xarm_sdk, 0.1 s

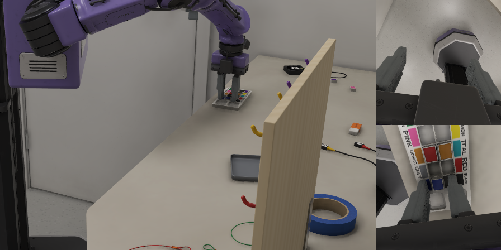R 524 20 22, 0 0 -100, 91 -42 0, 30. L 439 276 201, 0 0 -100, 0 -100 0, 94. Base. Camera 241 -1575 598, 10 92 -38, 99 -9 4
right.set_servo_cartesian([523.8, 20.3, 22.0, -180.0, 0.0, 65.2])
right.set_gripper_position(269)
left.set_servo_cartesian([439.0, 276.2, 201.3, -180.0, 0.0, 0.0])
left.set_gripper_position(850)
base.move(0.0, 0.0, 0.0)

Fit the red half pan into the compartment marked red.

right.set_servo_cartesian([523.9, 20.3, 28.9, -180.0, 0.0, 65.2])
left.set_servo_cartesian([439.1, 276.1, 201.3, -180.0, 0.0, 0.0])
base.move(0.2, 0.0, 0.0)
